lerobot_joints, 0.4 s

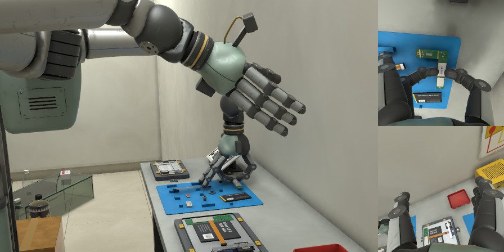R joints 75 126 -64 143 -38 -12 -131, 440 -486 1189, 86 -9 -50, -29 -90 -33, 126, tips 0 -75 145, 23 74 147, 0 74 147, -23 74 147. L joints 92 8 -114 77 -68 7 -26, 560 29 863, 0 0 -100, 99 -10 0, 9, tips 0 15 129, 23 -95 136, 0 -11 131, -23 -95 135. Torso joints 760. Base. Camera 82 -1180 1298, 27 94 -20, 96 -28 -4
{"right_j1.pos": 75.2, "right_j2.pos": 125.9, "right_j3.pos": -63.8, "right_j4.pos": 142.9, "right_j5.pos": -38.0, "right_j6.pos": -12.1, "right_j7.pos": -130.8, "right_grip.pos": 100, "right_thumb_x.pos": 0.0, "right_thumb_y.pos": -75.3, "right_thumb_z.pos": 145.1, "right_index_x.pos": 23.0, "right_index_y.pos": 73.6, "right_index_z.pos": 146.7, "right_middle_x.pos": 0.0, "right_middle_y.pos": 73.6, "right_middle_z.pos": 146.7, "right_ring_x.pos": -23.0, "right_ring_y.pos": 73.6, "right_ring_z.pos": 146.7, "left_j1.pos": 92.2, "left_j2.pos": 8.1, "left_j3.pos": -113.5, "left_j4.pos": 77.2, "left_j5.pos": -67.6, "left_j6.pos": 7.3, "left_j7.pos": -26.0, "left_grip.pos": 7, "left_thumb_x.pos": 0.0, "left_thumb_y.pos": 15.2, "left_thumb_z.pos": 129.3, "left_index_x.pos": 23.0, "left_index_y.pos": -95.0, "left_index_z.pos": 135.8, "left_middle_x.pos": 0.0, "left_middle_y.pos": -11.5, "left_middle_z.pos": 131.0, "left_ring_x.pos": -23.0, "left_ring_y.pos": -95.4, "left_ring_z.pos": 134.8, "t1.pos": 760.5, "forward.pos": 0.0, "left.pos": 0.0, "turn_left.pos": 0.0}

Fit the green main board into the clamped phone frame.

{"right_j1.pos": 75.2, "right_j2.pos": 125.9, "right_j3.pos": -63.8, "right_j4.pos": 142.9, "right_j5.pos": -38.0, "right_j6.pos": -12.1, "right_j7.pos": -130.8, "right_grip.pos": 100, "right_thumb_x.pos": 0.0, "right_thumb_y.pos": -75.3, "right_thumb_z.pos": 145.1, "right_index_x.pos": 23.0, "right_index_y.pos": 73.6, "right_index_z.pos": 146.8, "right_middle_x.pos": 0.0, "right_middle_y.pos": 73.6, "right_middle_z.pos": 146.8, "right_ring_x.pos": -23.0, "right_ring_y.pos": 73.6, "right_ring_z.pos": 146.8, "left_j1.pos": 92.7, "left_j2.pos": 8.3, "left_j3.pos": -113.3, "left_j4.pos": 77.6, "left_j5.pos": -68.0, "left_j6.pos": 7.5, "left_j7.pos": -25.9, "left_grip.pos": 0, "left_thumb_x.pos": 0.0, "left_thumb_y.pos": 11.8, "left_thumb_z.pos": 127.6, "left_index_x.pos": 23.0, "left_index_y.pos": -94.7, "left_index_z.pos": 136.1, "left_middle_x.pos": 0.0, "left_middle_y.pos": -5.9, "left_middle_z.pos": 128.3, "left_ring_x.pos": -23.0, "left_ring_y.pos": -88.4, "left_ring_z.pos": 138.8, "t1.pos": 760.5, "forward.pos": 0.0, "left.pos": 0.1, "turn_left.pos": 0.0}
